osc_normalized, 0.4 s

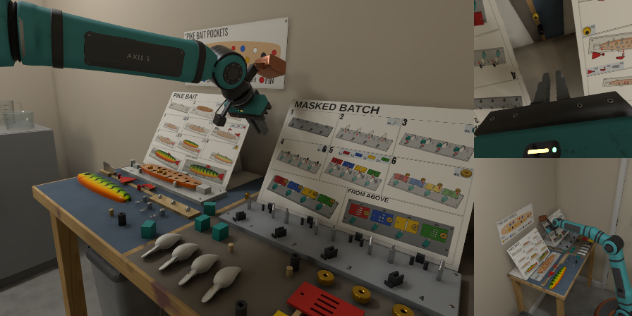R 503 -795 178, 49 -52 -71, 73 69 0, 12. Base. Camera -267 -637 300, 96 -11 -26, -11 -99 3

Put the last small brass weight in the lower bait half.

[-0.150, -0.142, 0.000, 0.000, 0.000, 0.000, 0.77, 0.000, 0.000, 0.000]
